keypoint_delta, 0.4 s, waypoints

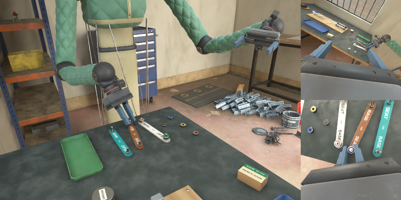R -96 409 745, 45 83 -34, -61 0 -80, 21. L 374 164 831, -68 25 -69, -73 -11 67, 110. Camera 433, -2 40 92, 100 4 0

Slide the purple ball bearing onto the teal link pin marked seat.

R500480498487499483512499516 L500500500500501500500500500
